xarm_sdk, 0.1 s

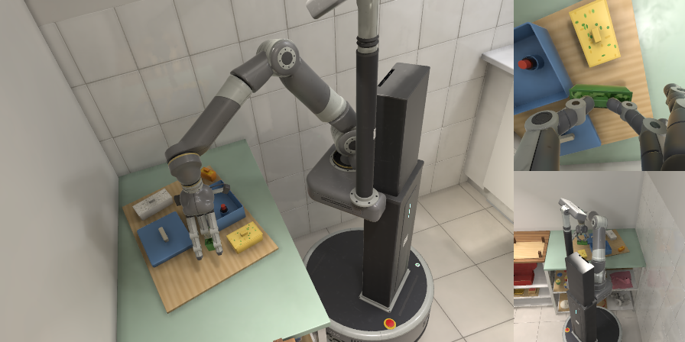R 312 502 131, 0 0 -100, -69 72 0, 18, tips 0 -20 175, 30 104 172, 0 21 177, -30 107 170. Base. Camera -412 986 1019, 53 -56 -64, -80 -58 -16
arm.set_servo_cartesian([312.2, 502.5, 130.5, 179.9, 0.2, -136.3])
arm.set_gripper_position(102)
arm.move_thumb(0.0, -20.0, 175.2)
arm.move_index(30.3, 103.5, 172.2)
arm.move_middle(0.0, 21.5, 177.3)
arm.move_ring(-30.3, 107.3, 170.5)
base.move(0.0, 0.0, 0.0)

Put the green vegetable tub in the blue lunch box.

arm.set_servo_cartesian([325.1, 479.8, 135.3, 179.9, -0.3, -152.3])
arm.set_gripper_position(19)
arm.move_thumb(0.0, -7.8, 170.8)
arm.move_index(30.3, 97.5, 175.2)
arm.move_middle(0.0, 1.9, 169.9)
arm.move_ring(-30.3, 103.3, 172.5)
base.move(0.3, 0.0, 0.0)
